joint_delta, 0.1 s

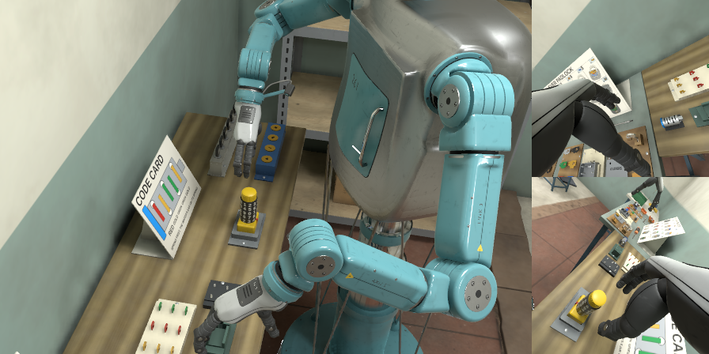R joints 42 51 -66 129 52 -58 7, 331 -102 988, -1 0 -100, 44 90 0, 63, tips 15 8 124, 21 85 126, 4 86 126. L joints 12 37 9 112 37 -84 6, 457 397 1029, 0 0 -100, -100 0 0, 96, tips 15 12 123, 21 -106 124, 4 -106 125. Torso joints 431. Base. Camera 589 965 1833, -21 -75 -63, -97 24 5

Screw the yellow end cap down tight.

R513562518518570519453501t500500500i500501500m500501500 L500500500500500500500500 B500500500
